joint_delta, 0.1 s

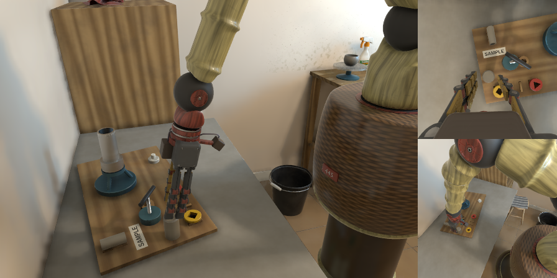R joints 3 32 29 95 -2 10 1, 641 -32 971, 23 -2 -97, -4 -100 1, 53. Torso joints 413. Base. Camera 751 545 1441, -30 -84 -46, -94 35 -2

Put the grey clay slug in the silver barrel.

R502500499499503501495500
